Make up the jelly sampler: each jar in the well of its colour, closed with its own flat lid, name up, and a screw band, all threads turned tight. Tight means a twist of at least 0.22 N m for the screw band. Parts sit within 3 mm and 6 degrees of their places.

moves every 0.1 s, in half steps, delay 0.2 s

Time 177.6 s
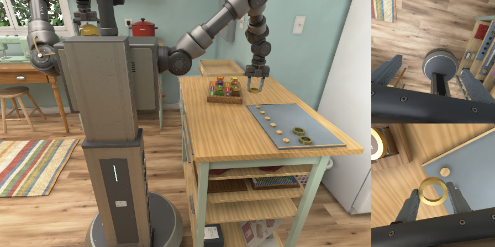C528 R587607540500600500600500496050e561492502 L361550602500600500600500505110e338483542

R434494588501392502500e502514548
R435494590501392502500e497516557
R434498591500390500500e493516566
R434498591500392500500e485514570
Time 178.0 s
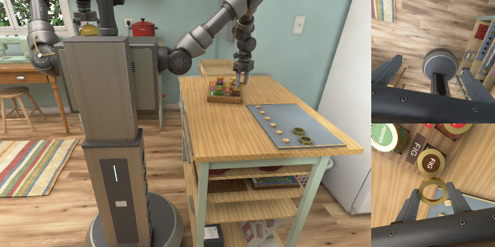C528 R574605558500600500577500564050e561493511 L361550602500600500600500506110e338483542

R433500589500392500500e483516573
R434504588501392502500e472514579
R441510579501400502500e464508576
R453516563501414502500
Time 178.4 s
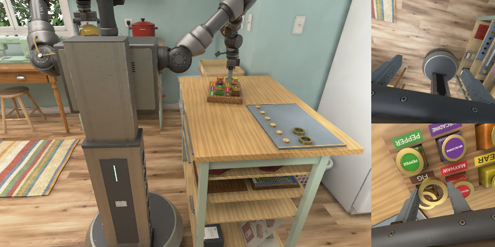C528 R563605574500600499522500598050e558496525 L361550602500600500600500506110e338483542

R471516541503440501500
R487508518
R497502504500492500500
R501498497500500500500
